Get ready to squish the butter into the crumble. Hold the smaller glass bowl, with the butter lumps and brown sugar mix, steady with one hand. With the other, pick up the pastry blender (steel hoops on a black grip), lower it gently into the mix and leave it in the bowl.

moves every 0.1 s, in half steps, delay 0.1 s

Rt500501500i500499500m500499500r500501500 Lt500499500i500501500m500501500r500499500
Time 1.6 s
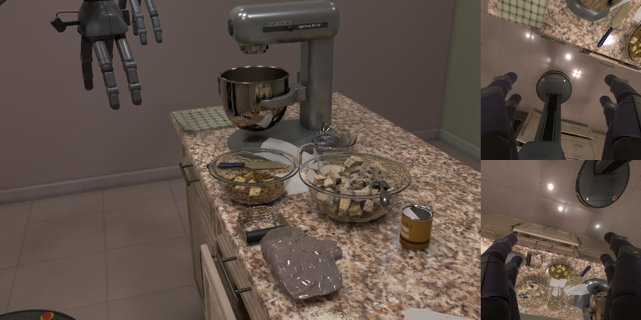C524 R431567498500600500448500585151t522413676i522587676m478587676r478413676e338501446 L426558612500600500552500415152t522588676i522412676m478412676r478588676e333508663

R507506498503496497500t500509500i500491500m500491500r500509500e505516488 L503504497498498499500t500491500i500509500m500509500r500491500
R518516494507492495500t500512500i500488500m500488500r500512500e513542472 L506512489498496496500t500488500i500512500m500512500r500488500
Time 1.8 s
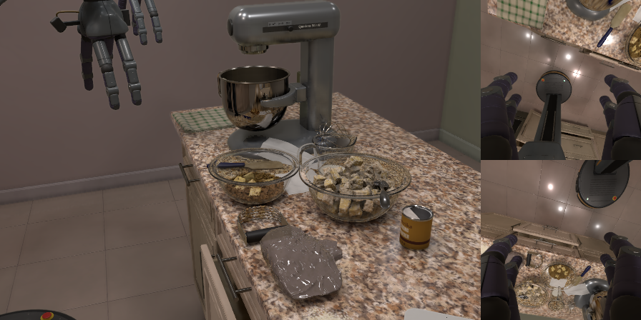C524 R432568498501600500447500585149t522416676i522584676m478584676r478416676e339503445 L426558612500600499553499415150t522584676i522416676m478416676r478584676e334509663

R536532488510486490500t500511500i500489500m500489500r500511500e518554468 L512522476498492493500t500489500i500511500m500511500r500489500
R554548485511480486500t500507499i500497499m500497499r500503499e517550473 L522532464495490491500t500493500i500511500m500511500r500489500
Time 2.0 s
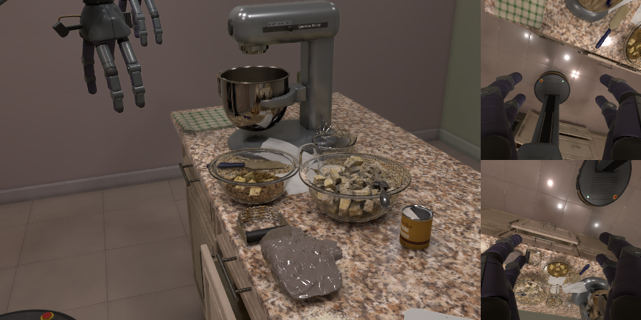C524 R436571497504600504442499582131t522425676i522575676m478575676r478425676e341509442 L427560610503600499555497417132t522575676i522424676m478424676r478576676e334509663

R565558484511476483500t500505500i500496500m500496500r500504500 L530542455492486488500t500495500i500511500m500511500r500489500
R570564488510474482500t500497501i500494501m500494501r500506501 L534550450492482488500t500495500i500511500m500511500r500489500
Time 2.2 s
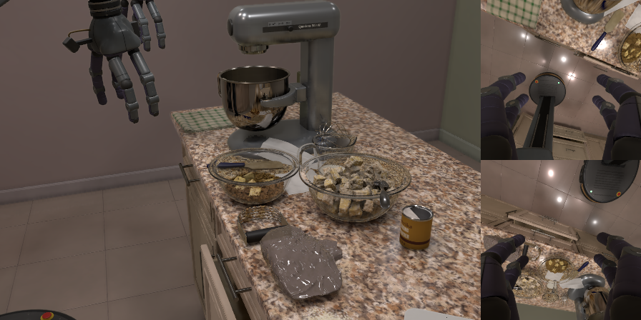C524 R443577495509599510435499576126t522428676i522574676m478574676r478426676e343513439 L430565605507600496559493420122t522572676i522431676m478431676r478569676e335511662

R574568492507472479500t500510503i500474502m500474502r500526502 L535554448490482487500t500494500i500511500m500511500r500489500
R579572493503472481500t500501500i500497500m500497500r500503500 L539556447490482487500t500493500i500511500m500511500r500489500
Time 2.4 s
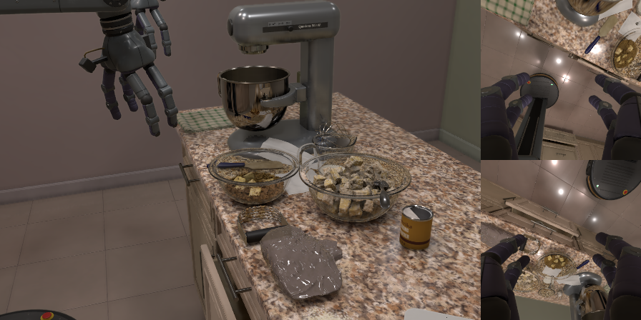C524 R451584494514598514427501569117t522429678i522565677m478565677r478435677e347518437 L434570599512599494564488424111t522568676i522438676m478438676r478562676e338513661

R580570491498472483500t500515500i500481500m500481500r500519500 L540556445490482487500t500492500i500511500m500511500r500489500
R580568491494470485500t500496498i500512498m500512498r500488498 L540554442489482488500t500491500i500511500m500511500r500489500
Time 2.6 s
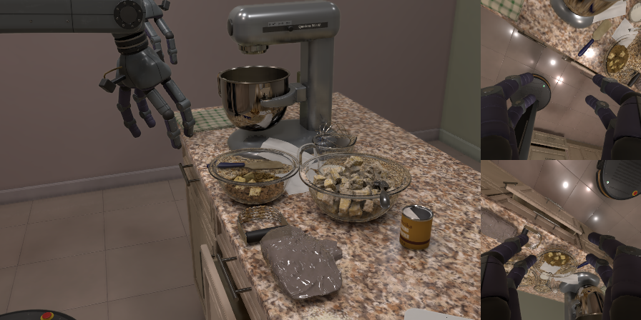C524 R460592493518597515421505561106t522434677i522559677m478559677r478441677e353522437 L439577593517598491569482429099t522563676i522445676m478445676r478555676e341516659

R579562493492468488500 L539554444489480488500t500491500i500512500m500512500r500488500
R575556494491468492500 L537554445489482485500t500491500i500512500m500512500r500488500e523516478
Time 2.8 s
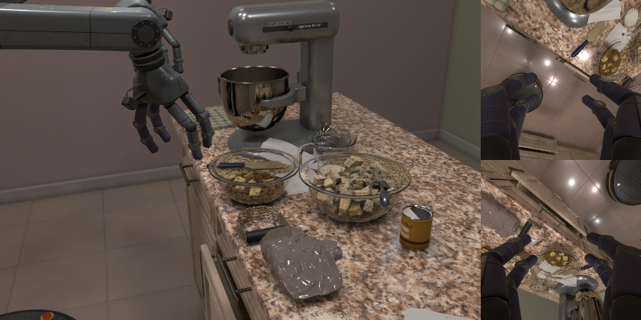C524 R469599492520597515414510550114t522432676i522565677m478565677r478435677e360526437 L443583587521597489573477436087t522557676i522452676m478452676r478548676e344518657

R569550495489470494500 L536554447489482485500t500491500i500512500m500512500r500488500e519516480
R565544494490470497500 L535552448489482485500t500491500i500512500m500512500r500488500e519518480
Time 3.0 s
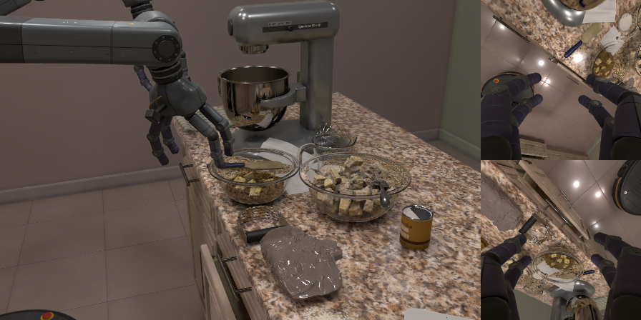C524 R476605492520597514409513539121t522429676i522570676m478570676r478430676e367531438 L448589581527595487576471442073t522551676i522459676m478459676r478541676e346520654

R560540493490472500500 L533550447489484485500t500489500i500512500m500512500r500488500e519522480
R559534494490472500500 L533548447487486484500t500488500i500511500m500511500r500489500e518518478
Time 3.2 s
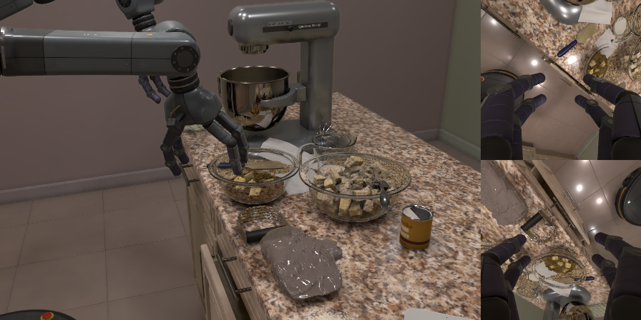C524 R483609491518597513405514528121t522429676i522570676m478570676r478430676e374537440 L452594575533593485578464448060t522545676i522466676m478466676r478534676e348522651

R555530493490472502500 L532548451487486484500t500488500i500506500m500506500r500494500
R549526494492474504500 L528546453490488484500t500487500i500504500m500504500r500496500
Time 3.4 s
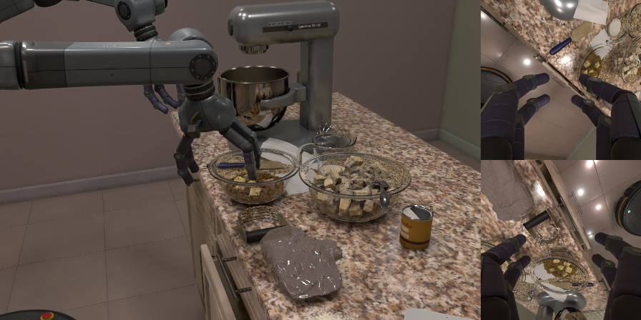C524 R489613490515598512402513517121t522429676i522570676m478570676r478430676e381544442 L456599569539591482578458454046t522537676i522472676m478472676r478528676e350524649

R545524493492476504500 L527544458490488484500t500496499i500507498m500507498r500493498
R542520493492476504500 L526540456490490484500t500486495i500522492m500522492r500478492
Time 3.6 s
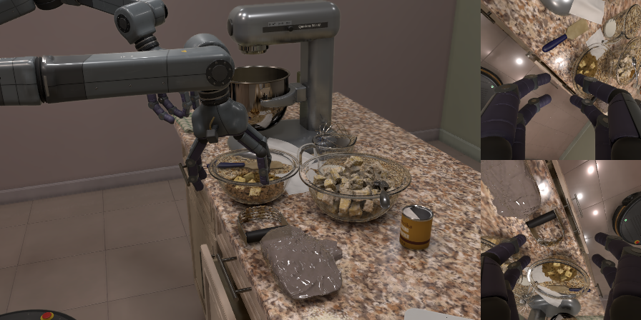C524 R494616489513599511401512508121t522429676i522570676m478570676r478430676e386552445 L459604564544588481577452459037t522530676i522474676m478474676r478526676e352526646

R539520493493476505500 L526540459490490484500t500496499i500504499m500504499r500496499
R536520494495478506500 L525540461490490484500t500488498i500510497m500510497r500490497
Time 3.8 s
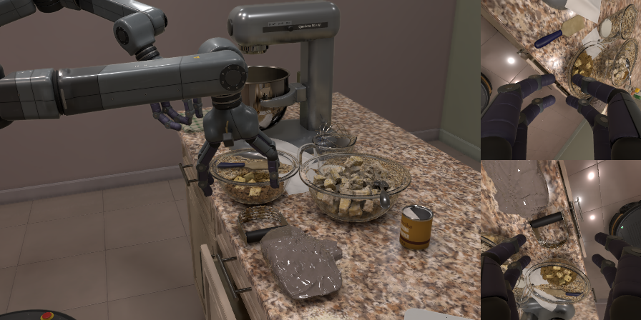C524 R498618488509599510400510498122t522429676i522570676m478570676r478430676e391559450 L462609559550584480576446464019t522524673i522486672m478486672r478514672e354528643

R534520494495480506500 L525542464490492487500t500503502i500487504m500487504r500513504
R531520494495480506500 L527542465490494487500t500504502m500489503r500511503
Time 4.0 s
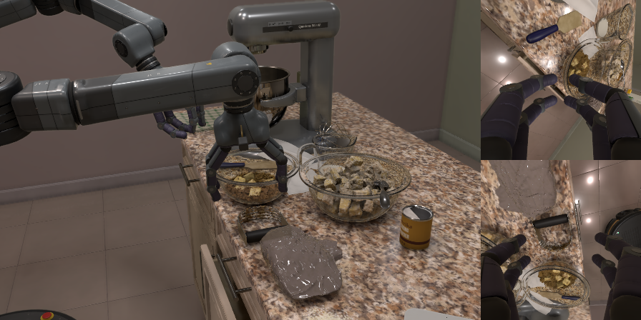C524 R502620488506599509401507490122t522429676i522570676m478570676r478430676e396564454 L465613555555581478574441468018t522521674i522484673m478484673r478516673e355530639

R529522496495480506500 L527542468493494486500
R528526497496482507500 L527542470495494488500
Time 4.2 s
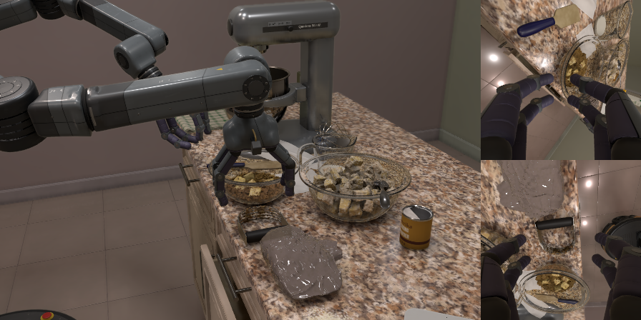C524 R505623487502600508402504482122t522429676i522570676m478570676r478430676e400567460 L468618551559577477572437472033t522526676i522475676m478475676r478525676e357532636

R521532497498486506500 L526534478496496492500
R513534497497490503500 L519524487497498495500
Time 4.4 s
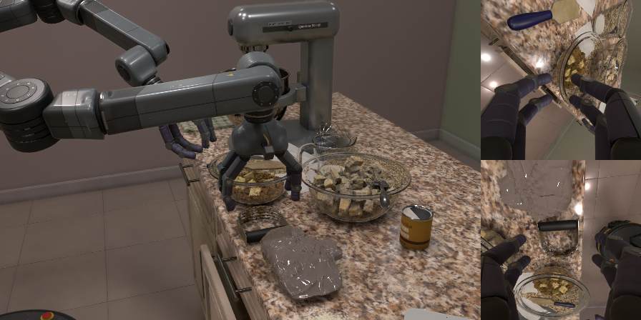C524 R508627487499600508403500476122t522429676i522570676m478570676r478430676e404569465 L472622548562575477571434474034t522527676i522474676m478474676r478526676e358535632

R506522499 L509514495e505518494
R500506503
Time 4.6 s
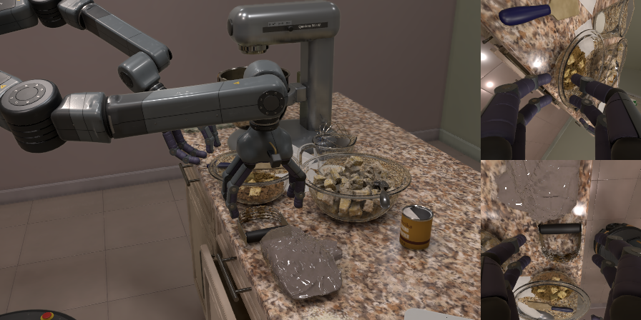C524 R509630487498600507403500474122t522429676i522570676m478570676r478430676e405570466 L473624547563574477570433475034t522527676i522474676m478474676r478526676e359537631

hold
hold
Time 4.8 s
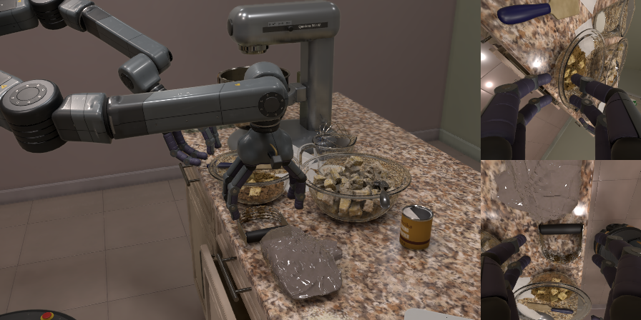C524 R508630487498600507403500474122t522429676i522570676m478570676r478430676e405570466 L473624548563574477570433475034t522527676i522473676m478474676r478526676e359537631

R498502499 L502502501
R498516499500498500500i500501500m500501500r500499500 L508508499
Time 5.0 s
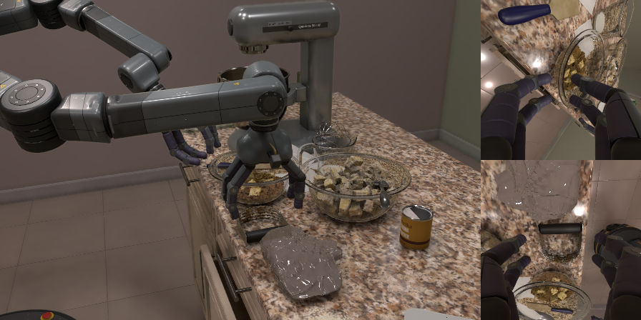C524 R508630487498600507403500475122t522429676i522570676m478570676r478430676e405570466 L473624548563574477570433475034t522527676i522473676m478474676r478526676e359537631

R500530500 L513516497
R499538502 L517522496e509538489
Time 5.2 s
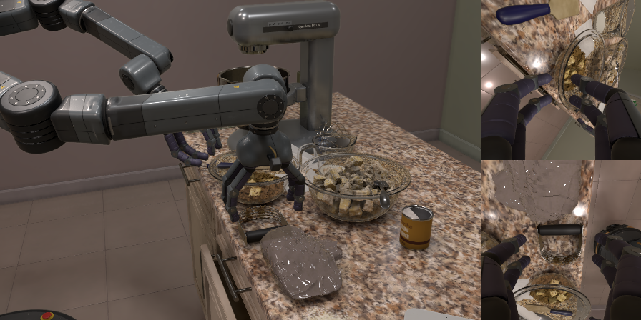C524 R508633486498600507404500474122t522429676i522571676m478571676r478429676e405571466 L475625547563574477570433475034t522527676i522473676m478474676r478526676e360539630

R497540500 L518526494t500496500i500504500m500504500r500496500e509546489
R497538500 L519524495t500495500i500505500e507538485
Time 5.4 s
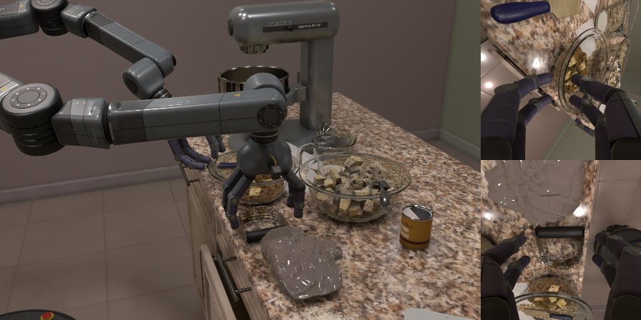C524 R508637486498600507404500474122t522429676i522571676m478571676r478429676e404572466 L477628547563575477570433475033t522526676i522474676m478474676r478526676e360545629

R500536500t500505500i500496500m500496500r500504500 L518520494501500498500t500495500m500505500r500495500e507530479
R499532502i500495500m500495500r500505500 L515518494t500495500i500505500m500505500r500495500
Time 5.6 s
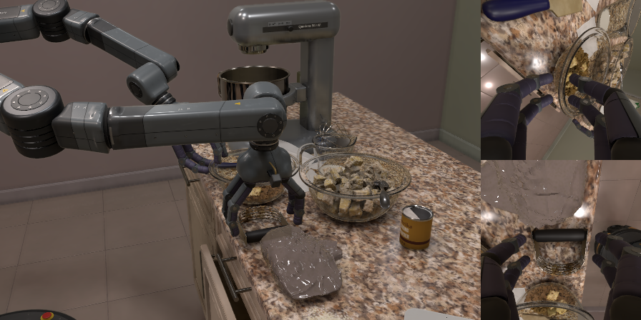C524 R508642486498600507404500474120t522430676i522570676m478570676r478430676e404573466 L479631546563575477570433474025t522522676i522478676m478478676r478523676e361548627

R499526502i500495500m500495500r500505500 L511514496t500495500i500505500m500505500r500495500
R498514499t500502500i500495500m500495500r500505500 L507508501t500495500i500505500m500505500r500495500
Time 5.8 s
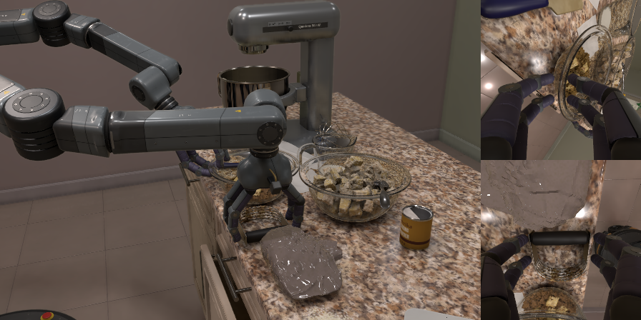C524 R508645487498600507404500474113t522434676i522566676m478566676r478434676e404574467 L480632546563574477570433474019t522519676i522480676m478481676r478519676e361550625

Ri500495500m500495500r500505500 Lt500495500i500505500m500505500r500495500
Rt500502500i500495500m500495500r500505500 Lt500495500i500505500m500505500r500495500
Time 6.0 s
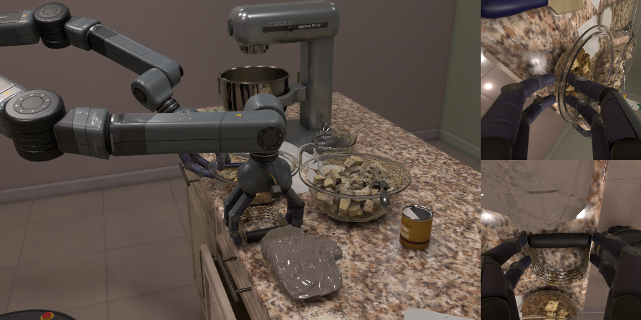C524 R508645486498600507404500474110t522435676i522563676m478563676r478437676e404575467 L481633546563574477570433474013t522516676i522483676m478483676r478517676e361551625

Rt500503500i500495500m500495500r500505500 Lt500495500i500505500m500505500r500495500
Rt500504500i500495500m500495500r500505500 Lt500500499i500505500m500505500r500499500
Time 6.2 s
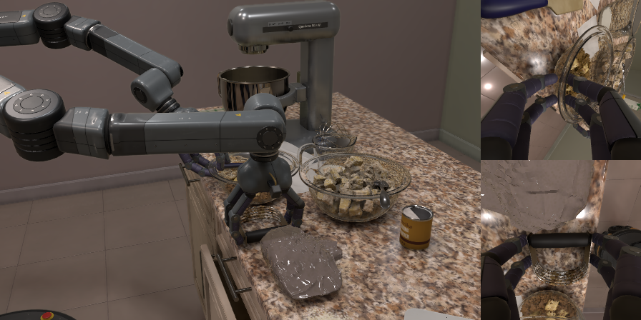C524 R508645486498600507404500474105t522436676i522561676m478561676r478439676e404575467 L481633546563574477570433474009t522514677i522486676m478486676r478515676e361551625

Rt500504500i500495500m500495500r500501500 Lt500501499i500505500m500505500
Rt500504500i500499500m500499500 L497500500i500505500m500505500r500501500
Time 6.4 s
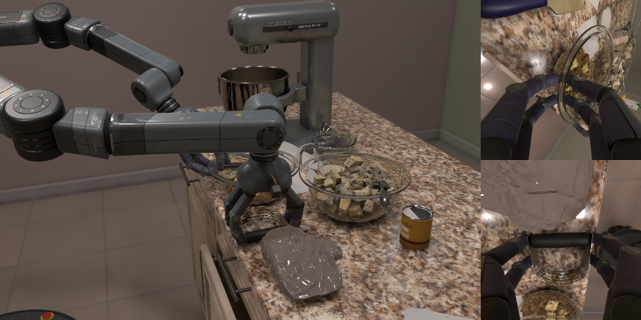C524 R508645486498600507404500474101t522438676i522559676m478559676r478439676e404575467 L481633545563574477570433474007t522515676i522490676m478490676r478515676e361551625

Rt500502500i500495500m500495500r500506500 Li500505500m500505500
Rt500510500i500483500m500483500r500518500 Lt500495498i500505497m500505497r500492497
Rt500518500i500472498m500472498r500529498 Lt500488495i500514492m500514492r500481492
Rt500521499i500469497m500469497r500533497 Lt500482492i500523487m500522487r500472487
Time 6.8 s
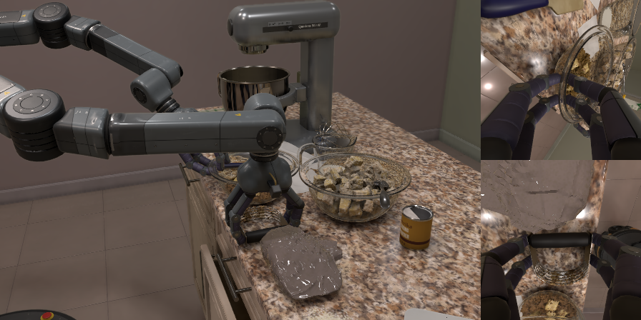C524 R508645486498600507404500474098t522439676i522557676m478558676r478440676e404575467 L480633546563574477570433474004t522515676i522491676m478492676r478515676e361551625

R499498502 Lt500482492i500524487m500525487r500473487
L497496500i500524487
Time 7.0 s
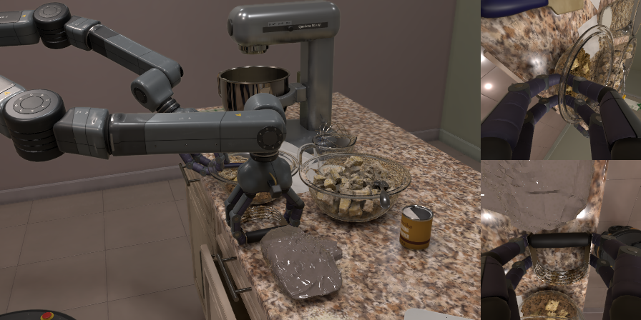C524 R508645486498600507404500474097t522440676i522557676m478558676r478441676e404575467 L481633545563575477570433474002t522513675i522492675m478492675r478513675e361551625

R497496503 L497494500m500525486
hold
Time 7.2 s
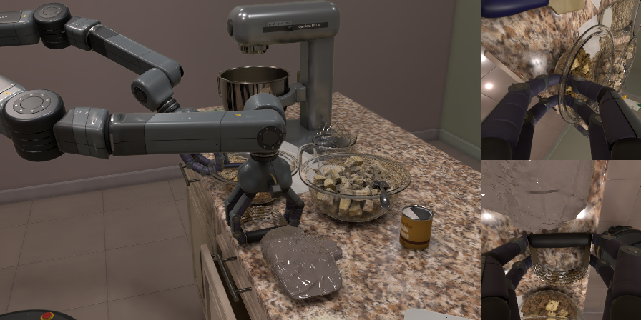C524 R508645487498600507404500474097t522440676i522557676m478558676r478441676e404575467 L480633545562575477570434474002t522512675i522492675m478492675r478513675e361551625

hold
hold
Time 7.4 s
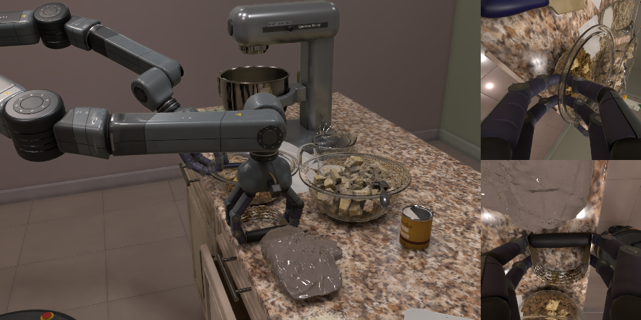C524 R508645487498600507404500474097t522440676i522557676m478558676r478441676e404575467 L480633545562575478571434474001t522512675i522492675m478492675r478513675e361551625

R498480499
R500462497
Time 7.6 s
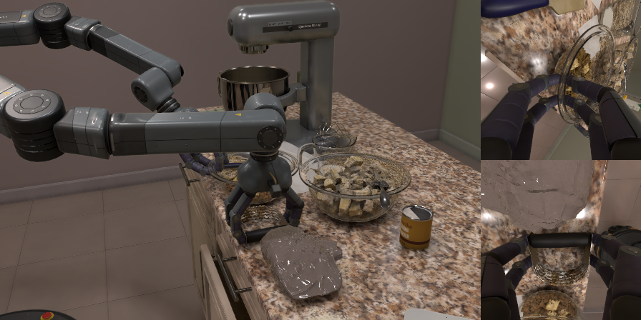C524 R508644487498600507404500474097t522440676i522557676m478558676r478441676e404574466 L480633545562575478571434474001t522512675i522492675m478492675r478513675e361551625

R498438496
R497420497
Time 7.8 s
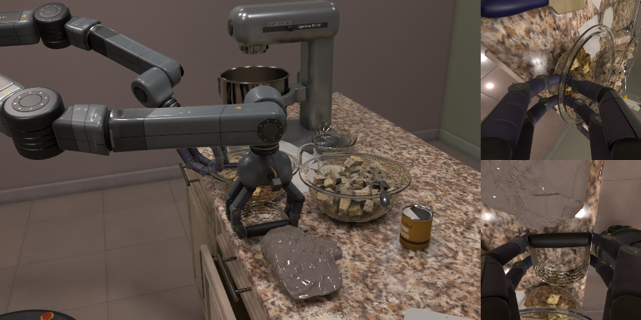C524 R508638486498600507404500474097t522440676i522557676m478558676r478441676e404572466 L480633545562575478571434474001t522512675i522492675m478492675r478513675e361551625

R498406499
R499404504499496502500
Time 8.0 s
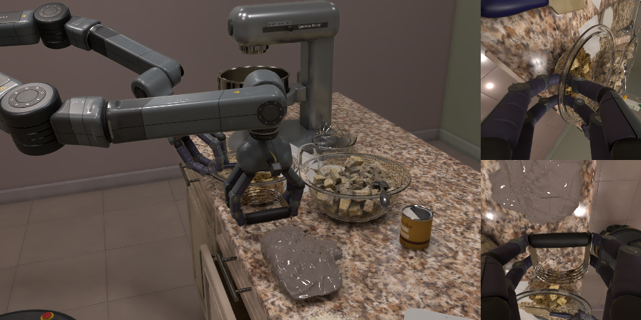C524 R508628486499600507404500474097t522440676i522557676m478558676r478441676e404569465 L480633545562575478571434474001t522512675i522492675m478492675r478513675e361551625

R497416529497488500500
R497434557495480496500
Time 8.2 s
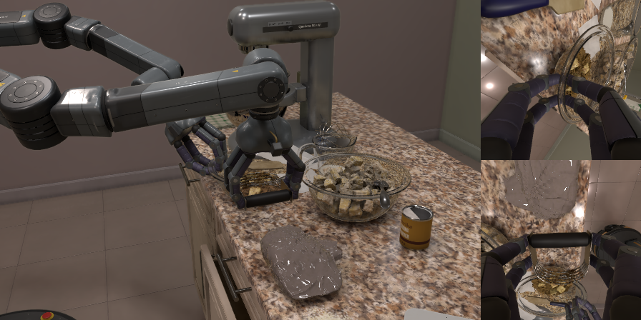C524 R508619488498600506405500470097t522440676i522557676m478558676r478441676e406567466 L480633545562575478571434474001t522512675i522492675m478492675r478513675e361551625

R496462580494472495500
R497486591493468496500
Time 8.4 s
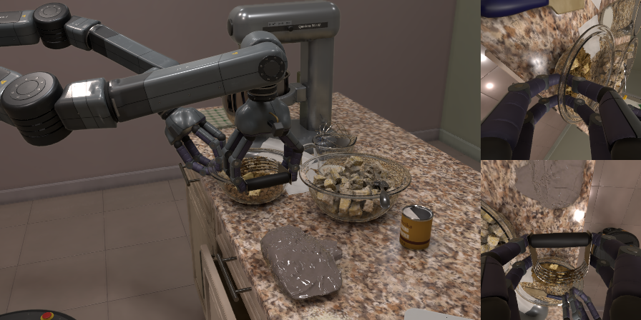C524 R508614496500600504408501460097t522440676i522557676m478558676r478441676e407567468 L480633545562575478571434474001t522512675i522492675m478492675r478513675e361551625

R498498597493466496500
R499500595493466496500
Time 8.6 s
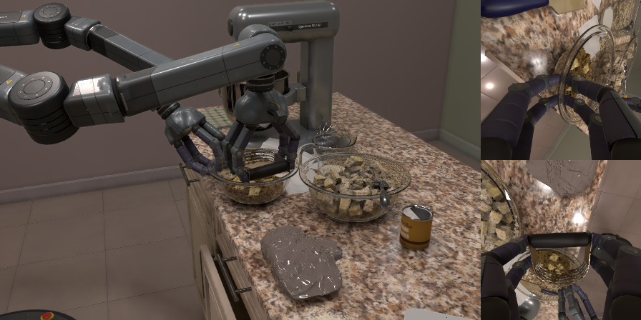C524 R508614506501600501414501449097t522440676i522557676m478558676r478441676e409568472 L480633545562575478571434474001t522512675i522492675m478492675r478513675e361551625

R497500594494466495500
R497502594494466495500
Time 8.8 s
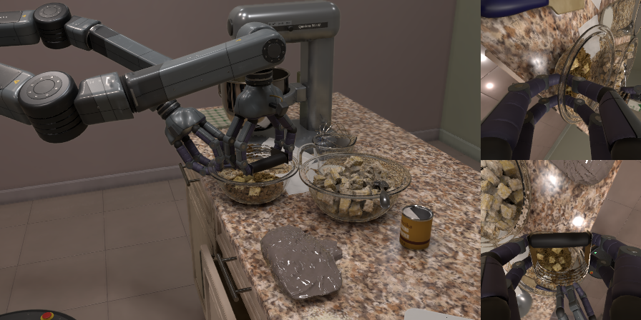C524 R508615517502600498421501438097t522440676i522557676m478558676r478441676e411569476 L480633545562575478571434474001t522512675i522492675m478492675r478513675e361551625

R495510584494470495500
R493518572495476496500
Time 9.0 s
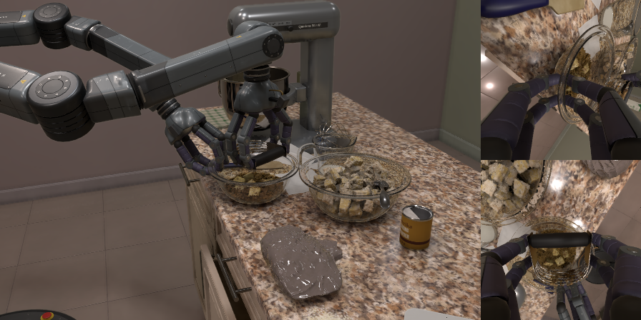C524 R508616526504600496429500429097t522440676i522557676m478558676r478441676e413570480 L480633545562575478571434474001t522512675i522492675m478492675r478513675e361551625

R491532552497484497500
R489540535498490499500
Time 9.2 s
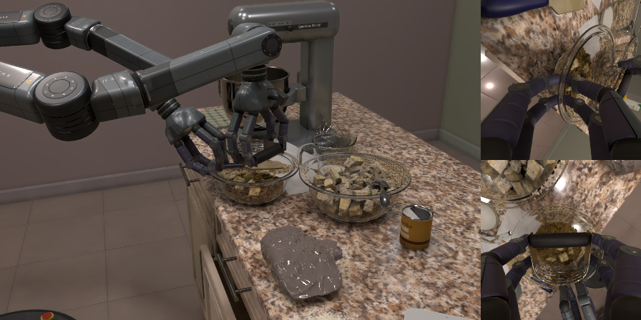C524 R508619532505600495434500425097t522440676i522557676m478558676r478441676e414571482 L480633546562575477571434474001t522512675i522492675m478492675r478513675e361551625

R488548518
R488550511501498498500
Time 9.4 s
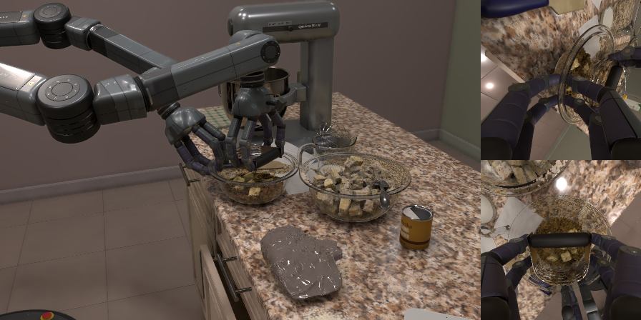C524 R507625534506600494436499423097t522440676i522557676m478558676r478441676e414573482 L480633545562575478571434474001t522512675i522492675m478492675r478513675e361551625

R488544508
R492530506
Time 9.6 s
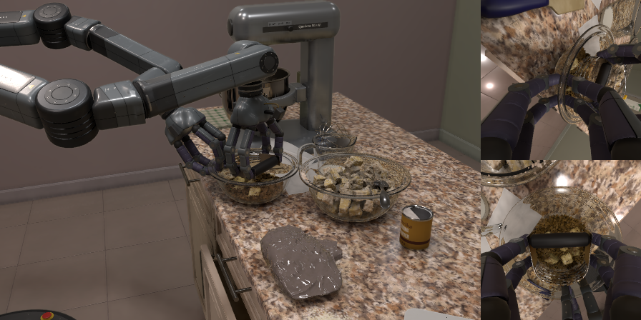C524 R506630535506600495436500423097t522440676i522557676m478558676r478441676e413575481 L480633545562575478571434474001t522512675i522492675m478492675r478513675e361551625

R495514503
hold
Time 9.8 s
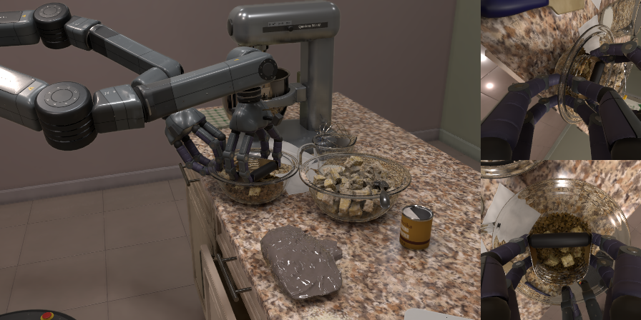C524 R505632536506600495436500423097t522440676i522557676m478558676r478441676e412575481 L480633545562575478571434474001t522512675i522492675m478492675r478513675e361551625

hold
hold
hold
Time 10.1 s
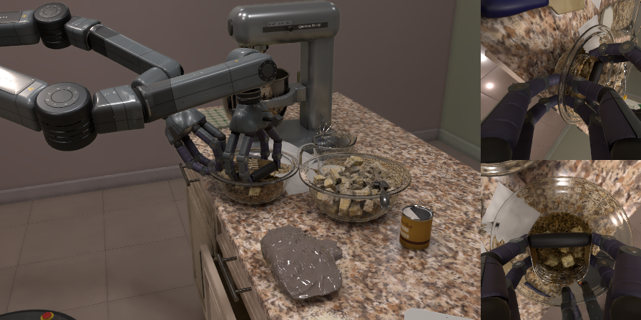C524 R505632536506600495436500423097t522440676i522557676m478558676r478441676e412575481 L480633545562575478571434474001t522512675i522492675m478492675r478513675e361551625

hold
hold
R497496497
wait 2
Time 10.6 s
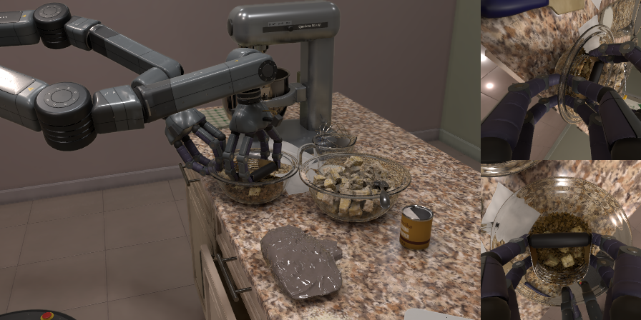C524 R505632535506600495436500423097t522440676i522557676m478558676r478441676e412575481 L480633545562575478571434474001t522512675i522492675m478492675r478513675e361551625

hold
R497500503
R496504505
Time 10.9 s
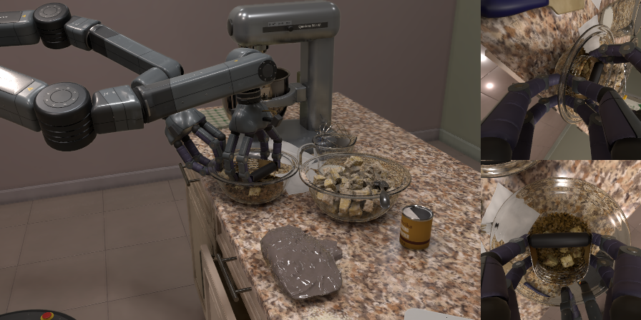C524 R505632535506600495436500423097t522440676i522557676m478558676r478441676e412575481 L480633545562575478571434474001t522512675i522492675m478492675r478513675e361551625

R496506505
R496508505500502500500
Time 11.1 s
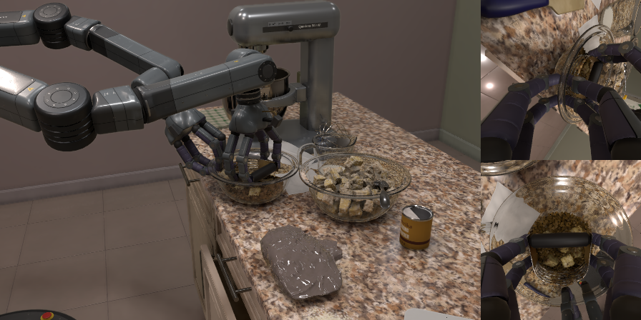C524 R505633536506600495436500423097t522440676i522557676m478558676r478441676e412576481 L480633545562575478571434474001t522512675i522492675m478492675r478513675e361551625

R495508503
R495506503
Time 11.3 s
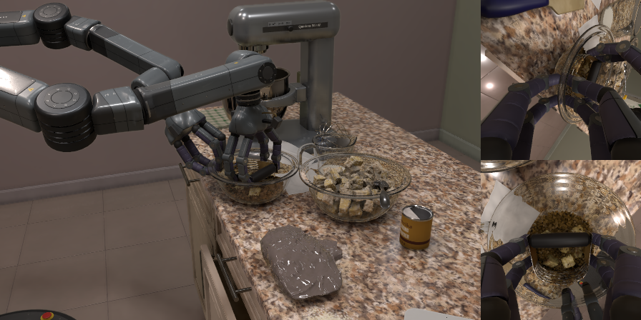C524 R505635536506600495435500424097t522440676i522557676m478558676r478441676e412576481 L480633545562575478571434474001t522512675i522492675m478492675r478513675e361551625

R496504502
R496504502t500523499i500466496m500466496r500535496
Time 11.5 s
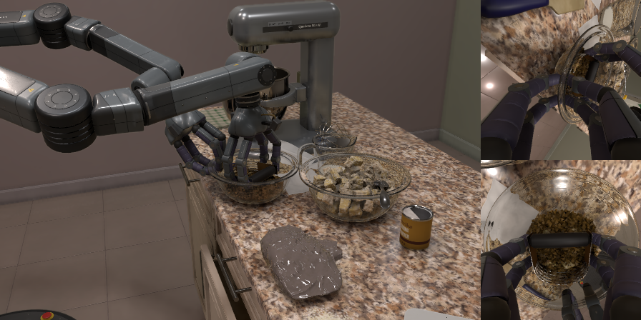C524 R504635536506600495435500424097t522440676i522557676m478558676r478441676e412576481 L480633545562575478571434474001t522512675i522492675m478492675r478513675e361551625

R497504503
R499506502
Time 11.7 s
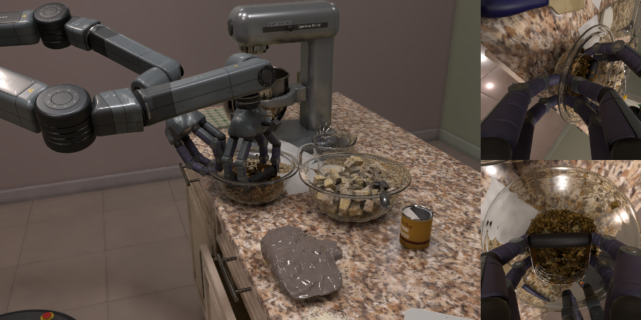C524 R504636537506600495435500424097t522440676i522557676m478558676r478441676e412577481 L480633545562575478571434474001t522512675i522492675m478492675r478513675e361551625

R497506500
R497498500 L497498500500500500500
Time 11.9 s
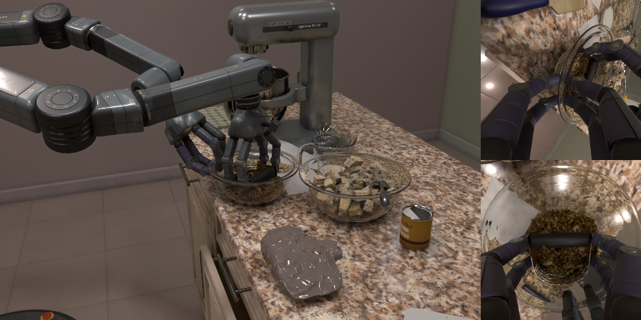C524 R504636537506600495435500424097t522440676i522557676m478558676r478441676e412577481 L480633545562575478571434474001t522512675i522492675m478492675r478513675e361551625

hold
hold
